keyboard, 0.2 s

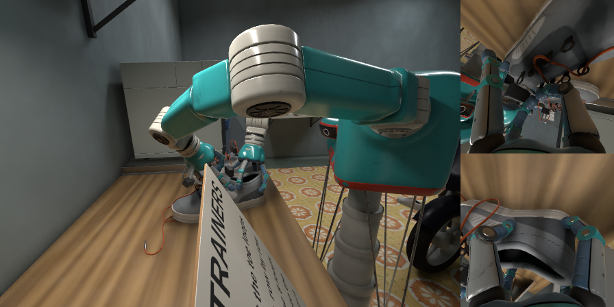R 42 306 628, -20 92 -34, 89 3 -45, 84, tips 0 -51 123, 55 0 123, 0 46 123, -58 0 123. L -46 253 607, 45 75 48, -72 63 -29, 0, tips 0 6 112, 82 0 120, 0 -7 112, -77 0 121. Base. Camera 364, -1 30 95, 100 3 0

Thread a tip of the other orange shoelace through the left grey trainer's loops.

R> x15 L> d1 f1 s1
